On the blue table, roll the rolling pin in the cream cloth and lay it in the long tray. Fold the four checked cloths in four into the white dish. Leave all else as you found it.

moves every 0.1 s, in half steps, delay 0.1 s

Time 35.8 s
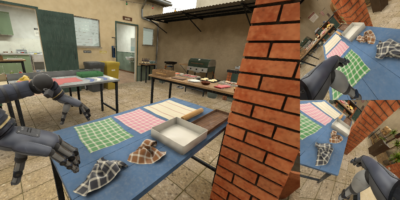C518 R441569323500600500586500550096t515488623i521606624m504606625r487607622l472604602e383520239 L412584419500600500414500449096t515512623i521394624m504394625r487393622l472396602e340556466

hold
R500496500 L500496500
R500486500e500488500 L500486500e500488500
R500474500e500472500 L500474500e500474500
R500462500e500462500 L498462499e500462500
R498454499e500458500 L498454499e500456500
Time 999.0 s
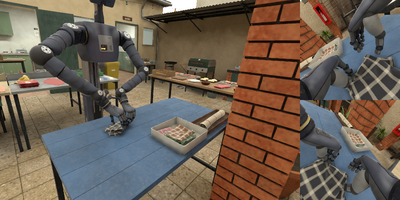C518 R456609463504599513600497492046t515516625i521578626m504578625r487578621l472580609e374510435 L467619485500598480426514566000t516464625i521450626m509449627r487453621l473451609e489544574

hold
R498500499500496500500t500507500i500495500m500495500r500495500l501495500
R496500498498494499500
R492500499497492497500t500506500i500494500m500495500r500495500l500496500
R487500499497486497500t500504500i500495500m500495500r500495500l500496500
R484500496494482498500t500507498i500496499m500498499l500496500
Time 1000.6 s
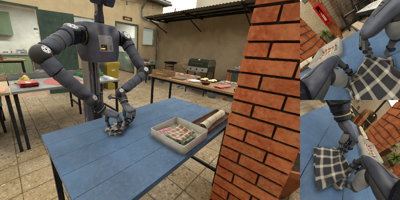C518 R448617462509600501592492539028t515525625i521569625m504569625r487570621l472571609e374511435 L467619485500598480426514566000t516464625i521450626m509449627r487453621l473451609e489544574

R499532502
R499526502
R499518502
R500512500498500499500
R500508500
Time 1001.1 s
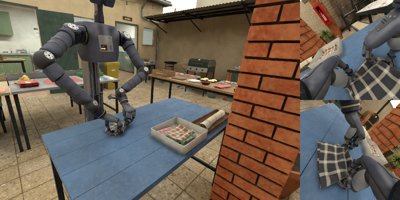C518 R448623462509600500591492540028t515525625i521569625m504569625r487570621l472571609e374516437 L467619485500598480426514566000t516464625i521450626m509449627r487453621l473451609e489544574

hold
hold
R500500500
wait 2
R500502500
R500506500
hold
R499504502
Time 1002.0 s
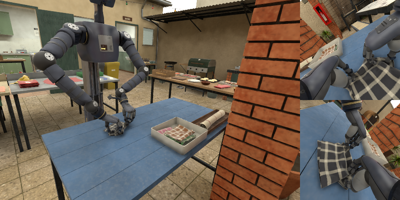C518 R448624462509600500591492540028t515525625i521569625m504569625r487570621l472571609e374517438 L467619485500598480426514566000t516464625i521450626m509449627r487453621l473451609e489544574

hold
R500502500
R500504500
hold
Rt500499499
Rm500500501
hold
Rr500497500l500497500
Rt501504500i500498500m500499500r500495500l500495500
Rt501509499i500496499m500498499
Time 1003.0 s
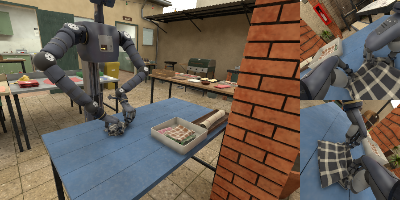C518 R448625462509600500591492540029t515525624i521569625m504569626r487568622l472570609e374518438 L467619485500598480426514566000t516464625i521450626m509449627r487453621l473451609e489544574

Rt501509499i500495499m500498499r500497500l500497500
Rm500498499r500498500l500498500
Rt500501500i500499500r500498500l500498500
Rm500498500r500498500l500498500
Rt500498500r500498500l500498500
R500500500499506502500t500496501i500502501m500501501r500502500l500502500
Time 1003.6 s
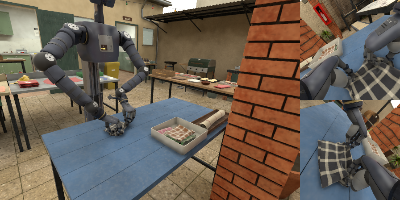C518 R448625462509600500591492540017t516533623i521564624m504566625r487562621l472564609e374518438 L467619485500598480426514566000t516464625i521450626m509449627r487453621l473451609e489544574

R500500500499514502500t499489501i500509501m500508500r500510501l500510500
R503500499499518502500t499484501i500513500m500512500r501511500l499515500
R502500501500518500500t500485501i500512500m500511500r500511500l500513500
R500502500500518500500t500487501r500509500l501508500
R498502499499518502500t500490500
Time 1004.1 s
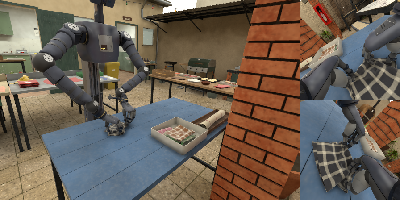C518 R449625462508600499596493527043t515519624i521578625m504578625r488575622l472579610e371520439 L467619485500598480426514566000t516464625i521450626m509449627r487453621l473451609e489544574

R501502498499520502500t501490500
R501502498499520502500
R500502500500512500500
hold
hold
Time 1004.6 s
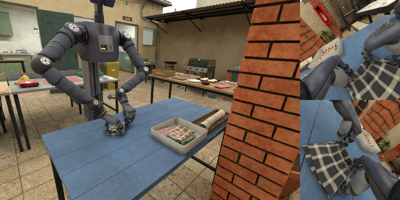C518 R449625462506600497599494513053t515511624i521579625m504579625r487579622l473582610e368523441 L467619485500598480426514566000t516464625i521450626m509449627r487453621l473451609e489544574

Rt501495500i500504500m500504500r500504500l500504500
R498504499500502500500t501486500i500514500m500514500r500512500l500509499
R498504499500506500500t501482500i499518500m500517500r500513500l500509498
R498504499501508503500t501482499i500511500m500516500
R498506499501510503500t500487498i500505499m500509499l500503499
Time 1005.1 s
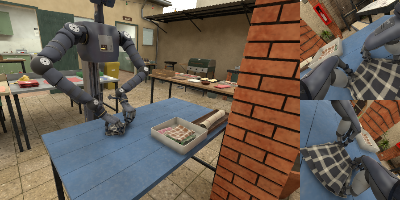C518 R449625462505600497599495509083t516498625i521595626m504596625r487592622l473591608e367523441 L467619485500598480426514566000t516464625i521450626m509449627r487453621l473451609e489544574

R499504497500510500500t499500500i500499500m500499500r500497499l500500501
R498502499500508500500t500516501i500493501m500493500 L500500500
R498502499500508500500t501529500i500487501m500489500
R501504498500508500500t501533499i500486501m500490500
R503504499498508499500t501522498i500489500m500491500r500496500l500498500
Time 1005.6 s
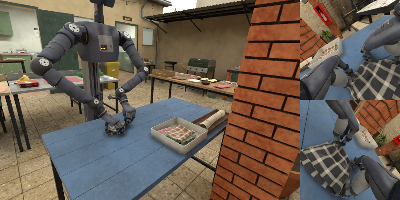C518 R448625461504600497600496500053t515518625i521583626m504588625r487590621l473589609e366525443 L467619485500598480426514566000t516464625i521450626m509449627r487453621l473451609e489544574

R504504500499508497500i500491499m500490500r500489500l499491500
R503502499501506498500t500502499i500492498m500489499r500485500l499487500
Rt500499500i500494499m500491500r500487500l499488499
R500502500t499497501r500491500l500493499
Rt499497501m500497500r500494500l500496500
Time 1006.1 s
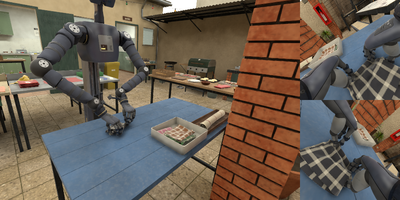C518 R449625461504600497600496496031t516528623i521573625m504575625r487573621l472574609e365526444 L467619485500598480426514566000t516463625i521450626m509449627r487453621l473451609e489544574

Rt499496501m500498500r500496500l500497500
Ri500499500r500497500l500497500
Rm500499500
Rm500499500
Rr500499500l500499500
hold
R500500500
R500498500t500496500i500500501m500501500r500502500l500502500
R498498499t500493500i500503500m500504500r500507501l500507500
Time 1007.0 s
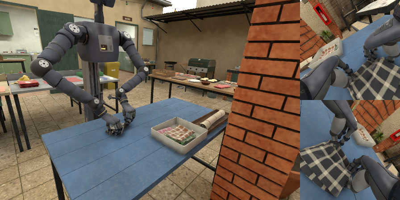C518 R449625461504600497600496496032t515525624i521572625m504572625r488567621l472569609e365526444 L467619485500598480426514566000t516463625i521450626m509449627r487453621l473451609e489544574

R499490497t500492501i500505500m500506501r500511500l500511500
R499482497t500493501i500505500r500509500
R499474497503500499500m500503500
R500466496506500500500t500498500
R500466496511500500500
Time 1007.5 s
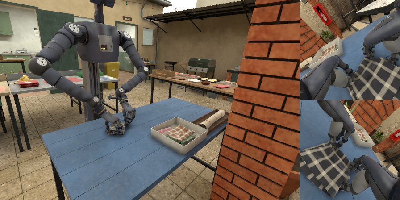C518 R448620461504600498600496496047t515516625i521578626m504578625r487578622l472580609e364522441 L467619485500598480426514566000t516464625i521450626m509449627r487453621l473451609e489544574

R500470496511500500500
R506474500509502499500
R514478502509502499500
R523482503510502502500
R531486504508502501500
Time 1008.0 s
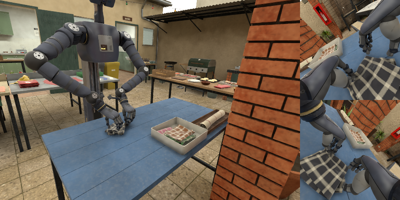C518 R450613461505600507600496494048t515515625i521578626m504578625r487578622l472580609e366516437 L467619485500598480426514566000t516464625i521450626m509449627r487453621l473451609e489544574

R534490508506502500500
R529494508506502500500
R521496502504502500500
R514498504504502500500
R506500502
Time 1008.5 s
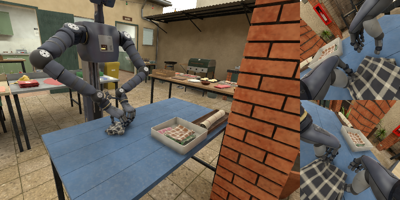C518 R458611462504599513600497492048t515515625i521578626m504578625r487578622l472580609e372515437 L467619485500598480426514566000t516464625i521450626m509449627r487453621l473451609e489544574

R502500501500500500500
hold
hold
R503502499t500503500i500497500m500498500r500498500l500498500
R506504500t500506500i500494500m500495500r500495500l500495500
R511508500
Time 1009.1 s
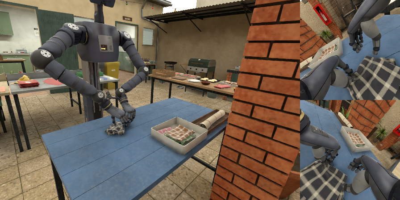C518 R459611462504599514600497492045t515517625i521577626m504577625r487577622l472579609e373515437 L467619485500598480426514566000t516464625i521450626m509449627r487453621l473451609e489544574

R514512502499498502500t500505500i500494500m500495500r500495500l500495500
R516516503t500505500m500495500r500495500l500496500
R520520500497500501500t500504499i500497499m500499500
R513524501497500503500t501513497i500493498m500497499
R508524501t500503500i500498500m500499500
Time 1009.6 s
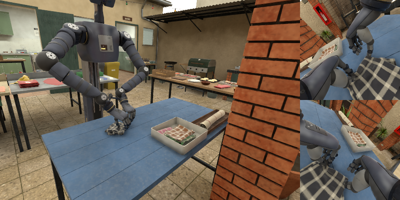C518 R463616462502599512600498493026t515527624i521567625m504571625r488570622l472572609e379518438 L467619485500598480426514566000t516464625i521450626m509449627r487453621l473451609e489544574

R504526500499498502500t500507499i500496500m500497500
R502526501t499494502i500503501m500500501
R500522500t500495501
R499518502t500494501
R500512500
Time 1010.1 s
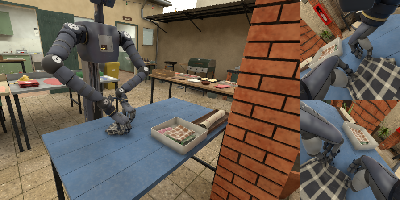C518 R464622462501599512600499494027t515526625i521568625m504569626r488569622l472572609e382522441 L467619485500598480426514566000t516464625i521450626m509449627r487453621l473451609e489544574

R500508500
hold
hold
R500500500
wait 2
R500502500
R500504500
